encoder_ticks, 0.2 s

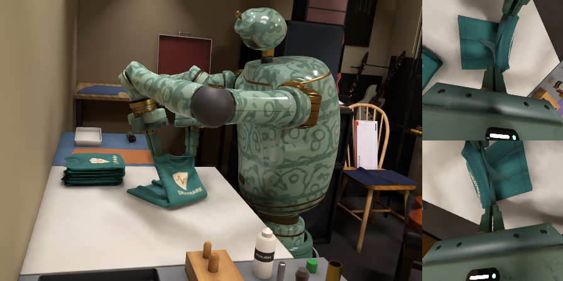R joints 98 3 -79 113 -132 103 45, 364 112 120, 4 31 -95, 52 -82 -25, 5. L joints 107 34 -88 98 157 -136 -29, 468 168 126, -31 10 -95, -51 82 26, 2. Torso joints 213. Base. Camera 596 1248 443, -24 -94 -24, -97 22 9
3158,2083,1144,3331,543,3220,2560,5,3262,2436,1052,3168,3839,506,1720,2,213,0,0,2048

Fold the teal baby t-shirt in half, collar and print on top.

3141,2099,1138,3359,518,3217,2604,0,3256,2406,1048,3155,3833,498,1709,0,213,0,0,2048
